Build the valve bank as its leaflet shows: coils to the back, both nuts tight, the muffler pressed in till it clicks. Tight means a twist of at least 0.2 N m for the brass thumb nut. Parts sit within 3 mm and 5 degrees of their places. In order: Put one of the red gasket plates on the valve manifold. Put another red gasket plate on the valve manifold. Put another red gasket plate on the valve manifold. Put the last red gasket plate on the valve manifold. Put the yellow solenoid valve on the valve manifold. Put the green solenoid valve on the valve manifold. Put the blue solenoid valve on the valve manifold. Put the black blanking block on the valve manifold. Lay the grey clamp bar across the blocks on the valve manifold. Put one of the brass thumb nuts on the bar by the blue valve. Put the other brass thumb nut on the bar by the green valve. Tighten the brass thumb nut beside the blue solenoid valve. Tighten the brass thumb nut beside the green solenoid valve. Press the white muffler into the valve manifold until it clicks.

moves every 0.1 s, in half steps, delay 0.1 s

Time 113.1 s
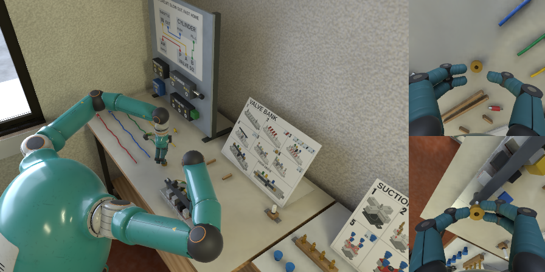C537 R497734448504600500518500598017t500481630i512513630m488517631e505677373 L460747533500600500514500599032t500525629i512476631m488476630e389687557

R500510500
R500510500
R500510500
R500512500
R500510500
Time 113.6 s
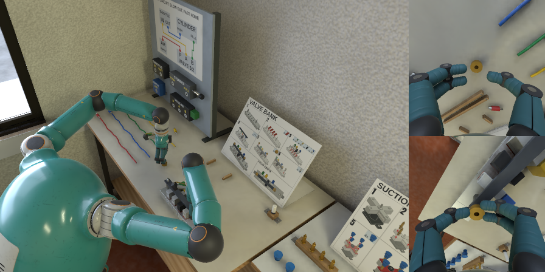C537 R497737448504600500518500598017t500481630i512513630m488517631e506677374 L460747533500600500514500599032t500525629i512476631m488476630e389687557

R500510500
R500510500
hold
R500498500
R500498500
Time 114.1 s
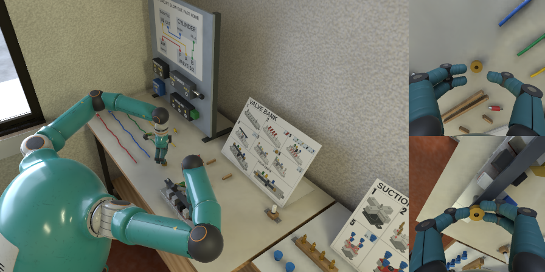C537 R497738448504600500518500598017t500481629i512513630m488516631e506677374 L460747533500600500514500599032t500525629i512476631m488476630e389687557

R500500500
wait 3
R500500500499500498500 L500512500
L500526500
L502536499
L501538497
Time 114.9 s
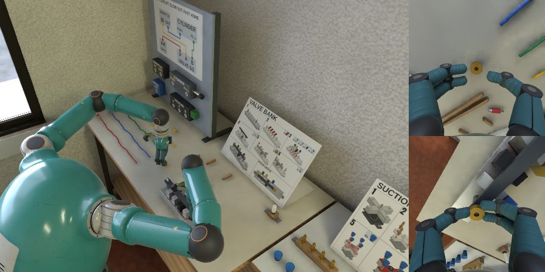C537 R497738448505600499518500598017t500481630i512513630m488516631e506677374 L460750533500600500514500599032t500525629i512476631m488476630e389689558

L500532500
L500520500
L500510500
hold
Ri500496498
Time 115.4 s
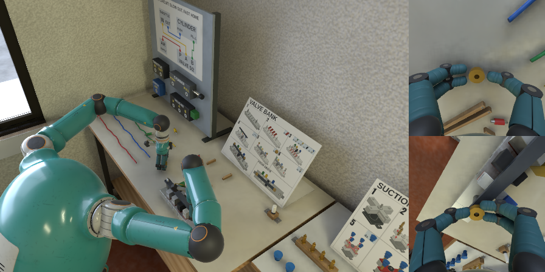C537 R497738448505600499518500598017t500481630i512513630m488516631e506677374 L460756533500600500514500599032t500525629i512476631m488476630e390692558

hold
Lt500494500i500504500m500504500
Lt500493500i500505500m500505500
Li500505500
Li500505500m500505500
Lt500501500i500505500m500505500
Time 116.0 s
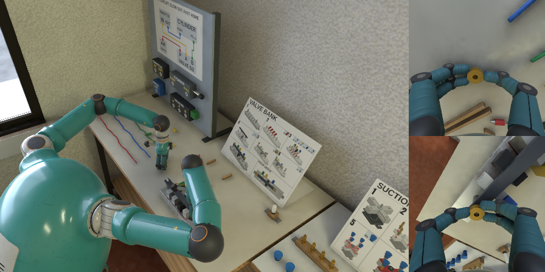C537 R497738448505600499518500598017t500481630i512513630m488516631e506677374 L460756533500600500514500599020t500519630i512482631m488481631e390692558

Lt500503500i500502500m500499500
Lt500500498i500501499m500501499
Lt500496497i500501498m500502498
Lt500495497i500503498m500504498
Lt500498499i500502499m500502499
L500498500
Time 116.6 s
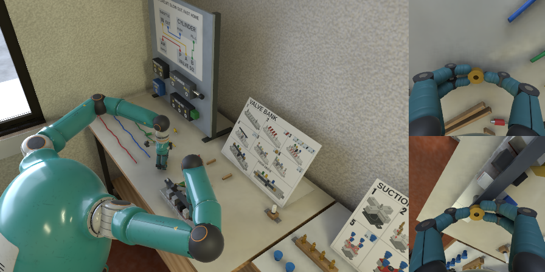C537 R497738448505600499518500598017t500481630i512513630m488516631e506677374 L460756533500600500514500599019t500519628i512483630m488482630e390692558

L501482497t500498500m500502499
L502464490500498500500t500497499i500503499m500504499
L510448466500490500500
L516438438500478500500t500496499i500504499
L522438418500464500500
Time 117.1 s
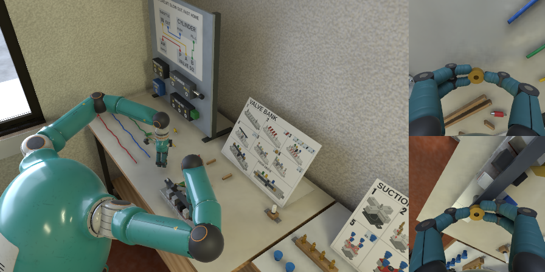C537 R497738448505600499518500598017t500481630i512513630m488516631e506677374 L461748528500600500509500600019t500519628i512484630m488483630e393686555

L523446406500454500500
L524452403500448500500m500504499
Ri500497499 L525456403500446500500t500495498i500504498m500505498
L525460410500452500500i500505498
L519466421500464500500t500494498m500506498
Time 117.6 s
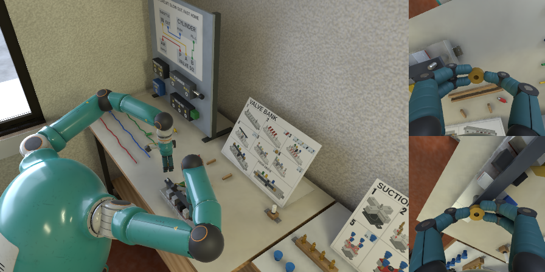C537 R497738448505600499518500598017t500481630i512513630m488516631e506677374 L467734503499600500465500594018t500519629i512484630m488483630e406677542

L514476437498476501500
L512490456497488499500t500495498
L508504476499496498500t500496499i500504499m500505498
L503512492
L500510500500500500500
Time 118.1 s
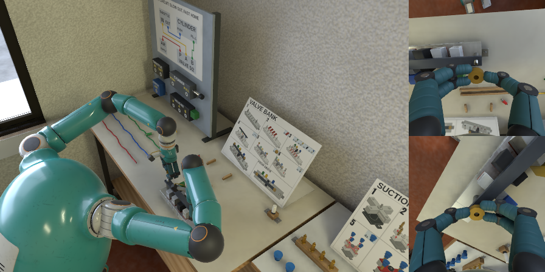C537 R497738448505600499518500598017t500481630i512513630m488516631e506677374 L470731490500600499451500587018t500519629i512484631m488483631e411675535

hold
L500500500
hold
hold
L497500499
L494502496501500497500
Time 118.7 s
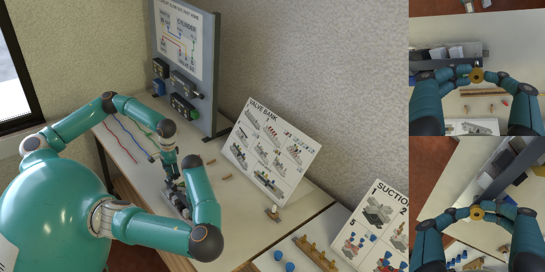C537 R497738448505600499518500598017t500481630i512513630m488516631e506677374 L470732490500600499451500587018t500519630i512484631m488483631e410675535

L491504495
L491504495501502497500
L494504496499502498500
L495506498
L497508499
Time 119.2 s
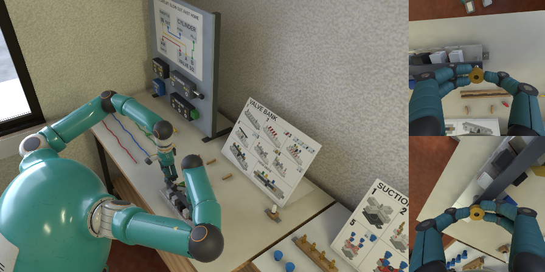C537 R497738448505600500518500598017t500481630i512513630m488516631e506677374 L468733489502600499452501588018t500519630i512484631m488483631e409675537

L500510500
L500512500
L500512500
L500510500
L500510500
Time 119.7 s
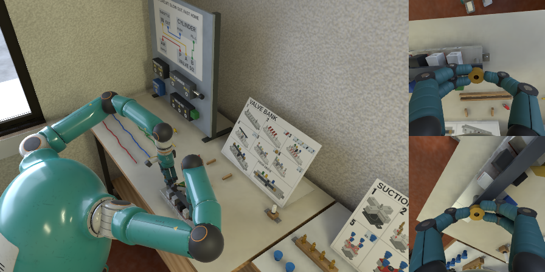C537 R497738448505600499518500598017t500481630i512513630m488516631e506677374 L468736489502600499452501588018t500519630i512484631m488483631e410677537

L500510500
L498508501
L498506501
L500500500t500494498i500504498m500506497
hold
L500500500
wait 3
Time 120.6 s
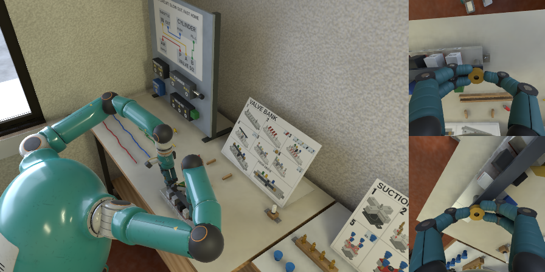C537 R497738448505600500518500598017t500481630i512513630m488516631e506677374 L468737489502600499452501588017t500519629i512485630m488483630e410677537

R500500500500522500500 L500500500500522500500t500496498i500503499m500505498
R501500502500548500500 L500500500500548500500
R501500502500576500500 L498500501500578500500
R501500502500598500500 L500500500500602500500
R501502502500608500500 L500502500500612500500
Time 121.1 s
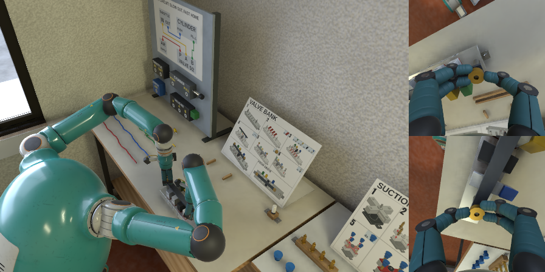C537 R497738448503600497565500576017t500481630i512513630m488517631e507679375 L468737489501600499504501600018t500519629i512485631m488483631e410680538

R501502502499610498500 L500502500498612501500
R501500502499612498500 L500502500499614503500t500494497i500504498m500505497
R500502500500612500500 L500500500501616502500t500493497m500506497
R500502500500612500500 L500500500500616500500
R500500500500612500500 L500500500500616500500
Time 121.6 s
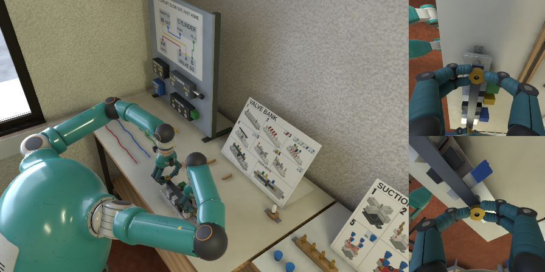C537 R498738448500600495598500483017t500481630i512513630m488517631e508680377 L469737490499600499589501545017t500519629i512485630m488484630e411684538

R500502500500610500500m500492496 L499500498500614500500
R499502498500612500500 L499500498500614500500
R499500498502612499500 L499500498499614503500
R497500499502612499500 L499500498501616502500
R497500499500612500500 L499500498500616500500
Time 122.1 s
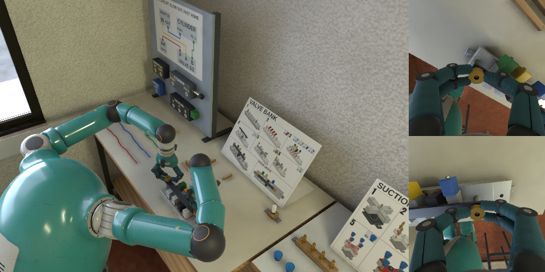C537 R499738448496600498535500406017t500482629i512514630m488517631e506677374 L469737489498600500583502444017t500519629i512485630m488484630e413688537

R497502499500610500500 L499500498498614501500
R497500499500610500500 L499500498498614501500
R496500500502610499500e490492489 L497500499500614500500
R496500500502612499500 L497500499500614500500
R496500502502612499500 L497500499501614502500
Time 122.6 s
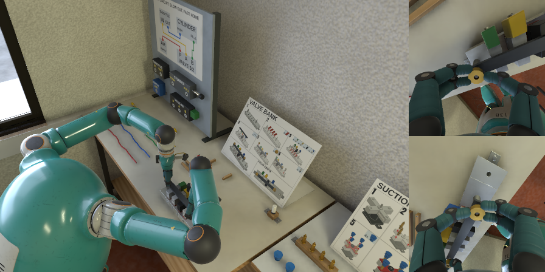C537 R498738447496600503437500422017t500482629i512514630m488517631e503675371 L469737489500600501491501400017t500519629i512485630m488484630e413690537

R496500502500612500500 L497500499501614502500
R496500502500610500500 L497500499500614500500
R495500503502610499500 L497500499498614501500
R496500504502612499500 L498500501498614501500
R497500504502612499500 L498502501500614500500
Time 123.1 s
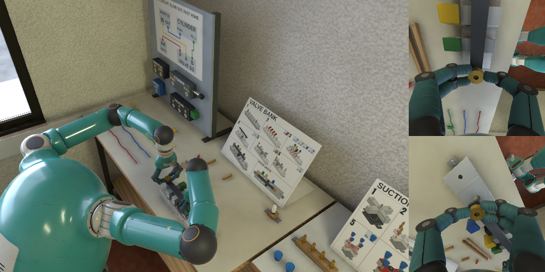C537 R498738447500600504401500515017t500481630i512513630m488517631e501673370 L469737489501600501408502460017t500518629i512485630m488483631e413692537

R498500505502610499500 L498502501500614500500
R498500505500612500500 L498500501501616502500
R498500505500604500500 L498500501501606502500
R500500504502566499500 L500500500500568500500
R501500502501524497500
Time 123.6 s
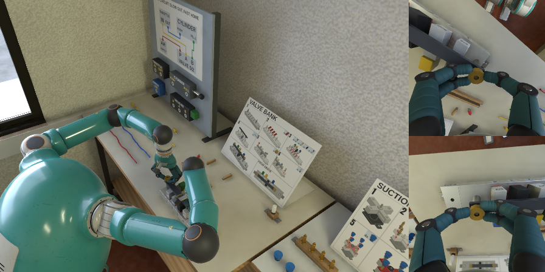C537 R497738447503600503450499586017t500481630i512513630m488516631e503674371 L468737489502600501413502549017t500519629i512485630m488483630e413693538

R501500502 L500500500500504500500t500495498i500503499
Lt500496498m500506497
Lm500505497
Rt500505497i500498500m500494497 Lt500497499i500502500m500504498
R501500502499498503500t500502499i500499500m500498499 L500500500500498500500t500499500i500501500m500501500
R504500503497496504500t500499500i500501500m500501500 L500500500499496503500t500501500i500499500m500499500
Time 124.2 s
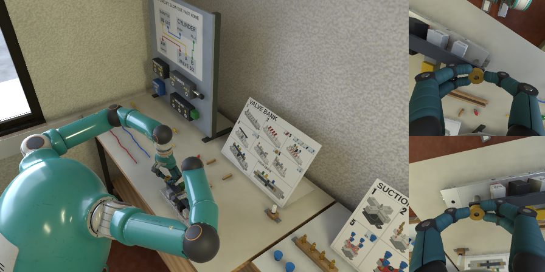C537 R497738447503600502451500587017t500481630i512513630m488516631e503674371 L468737489502600500413502550018t500519630i512484631m488483631e413693538

R504500503497488504500t500498500i500502500m500502500 L500500500499490503500t500502500i500498500m500498500
R504500503499474503500t500497500i500504500m500504500 L501500502501476502500t500503500i500496500m500497500
R504500503497440504500t500496500i500505500m500505500 L501500502500440500500t500504500i500495500m500496500
R503500501497404504500t500496500i500508500m500505500 L501500502500404500500i500494500m500496500
R501500502498388501500m500503500 L501500502500388500500
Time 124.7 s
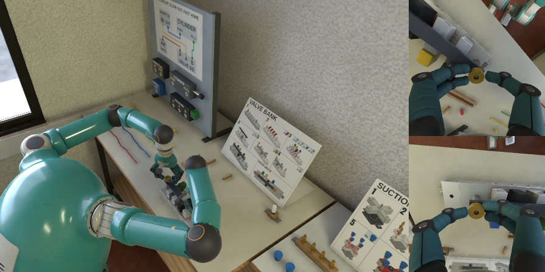C537 R498738448500600501419500559027t500476630i512519630m488522631e504675373 L468737489500600500400500509027t500523630i512479631m488479631e413693538

R500500500498384501500t500499500 L500500500500384500500
R500500500498382501500t500501500 L500500500500382500500
R500500500500382500500 L500500500502382499500
R500500500502384499500 L500500500502384499500
R500500500500384500500 L500500500501384497500
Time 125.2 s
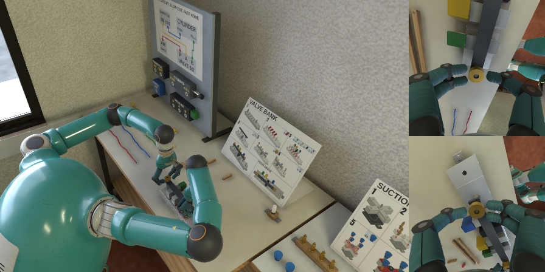C537 R498738448500600500410500455030t500476630i512523630m488523631e505676373 L468737489500600500446500416030t500524630i512477631m488477631e413691538

R498500501500384500500 L500500500501384497500
R499500503500384500500 L500500500500384500500
R500500500500382500500 L502500499500384500500
R500500500500384500500 L502500499501384497500
R500500500500384500500 L500500500501384497500
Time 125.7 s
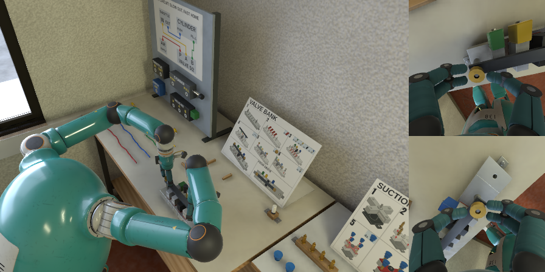C537 R498738448500600500498500400030t500476630i512523630m488523631e505676373 L469737489500600500549500413030t500524630i512477631m488477631e413689538

R500500500500384500500 L498500501500384500500e499484498
R500500500500384500500 L500500500500384500500
R499500498500384500500 L501500502502384499500
R499500498498384501500 L501500502500384500500
R500500500498384501500 L500500500499382498500
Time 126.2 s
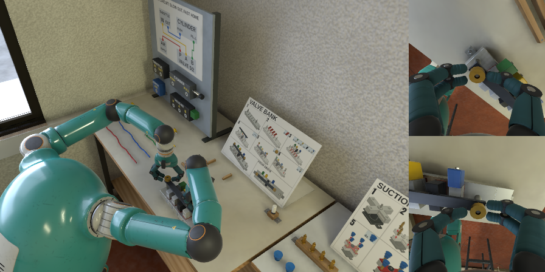C537 R497738448500600500587500451030t500476630i512523630m488523631e505676373 L469737489500600500600500502030t500524630i512477631m488477631e412685538

R500500500500384500500 L500500500502382499500
R500500500500384500500 L500500500502386499500
R500500500500382500500 L500500500500384500500
R500500500501384502500 L498500501500384500500
R500500500500384500500 L501500502502384499500
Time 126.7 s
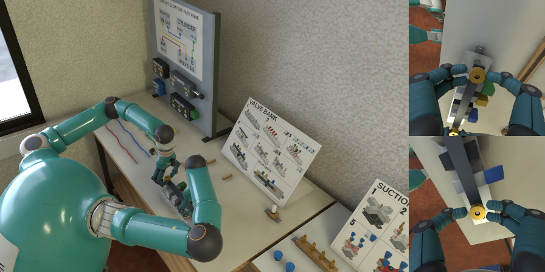C537 R497738448500600500584500554030t500476630i512523630m488523631e505676373 L468737489500600500545500590030t500524630i512477631m488477631e411682537

R500500500500384500500 L500498500501384497500
R500500500498384501500e504508500 L500500500499384498500e495476498
R500500500498392501500 L498500501500392500500
R500500500500432500500 L500500500500432500500
R502500499500476500500 L500498500500476500500
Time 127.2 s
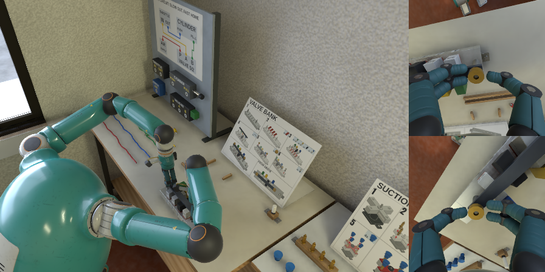C537 R497738448500600500506500600030t500476630i512523630m488523631e505676373 L468737489500600500454500589030t500524630i512477631m488477631e410677536

hold
R500500500500500500500 L500500500500500500500
hold
Rt500505500i500496501m500496500 Lt500494500i500505500m500504500
R500500500500502500500m500495500 L500500500500502500500t500493500m500505500
R500500500500504500500t500505500i500495500m500495500 L500500500500504500500i500505500m500505500
R500500500500506500500t500499500i500495500m500495500 L500500500500506500500t500499500i500505500m500505500
